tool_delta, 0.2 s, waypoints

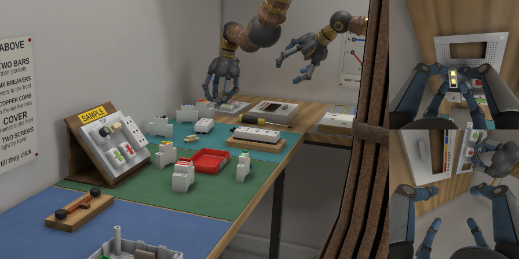R 399 341 2108, -49 69 53, -21 -69 70, 109, tips 0 -64 179, 64 0 179, 0 65 179, -64 0 179. L 111 486 2140, -15 98 9, 95 12 28, 39, tips 0 28 179, 33 0 179, 0 -30 179, -29 0 179. Camera 526, 1 28 96, 100 -3 0

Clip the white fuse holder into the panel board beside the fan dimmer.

R500500500500500500501t500499500i501500501m500500501r499500501 L500500500500500500492t500495500i501501500m500504500r505500500
